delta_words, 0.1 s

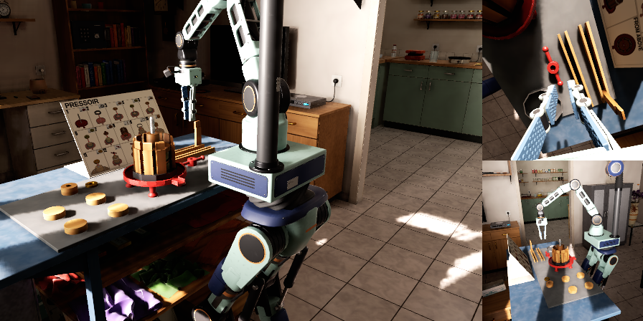R -199 355 1557, 0 100 -1, -68 1 73, 22. Base. Camera 1363, 0 33 94, 100 -1 0

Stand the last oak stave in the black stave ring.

R right 3 down 3 away 59 ccw 2 B500500500
